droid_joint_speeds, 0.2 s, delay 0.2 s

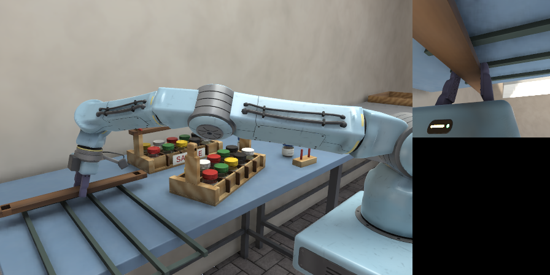R joints -45 78 -46 33 -94 -86 135, 656 461 42, 1 27 -96, -100 4 0, 37. Torso joints 519. Base. Camera -93 696 383, 72 -64 -26, -67 -75 0

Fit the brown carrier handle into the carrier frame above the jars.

[-0.23, -0.43, -0.25, 1.03, 0.15, 0.00, -0.78, 0.99, 0.000, 0.000, 0.000, 0.00]
